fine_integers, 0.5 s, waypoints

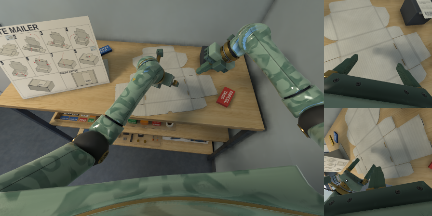R 541 -198 975, 24 51 -83, -15 -82 -55, 0. L 570 -57 897, 50 -31 -81, -52 -85 0, 110. Base. Camera 119 -3 1404, 51 -4 -86, -8 -100 0
54110,-19838,97482,-25461,2910,-2558,0,57003,-5685,89677,27323,-7656,8873,11000,0,0,0

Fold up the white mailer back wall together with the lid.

54144,-19956,97525,-25410,2886,-2587,6,57020,-5996,89425,27323,-7660,8874,11000,-5,-7,-1
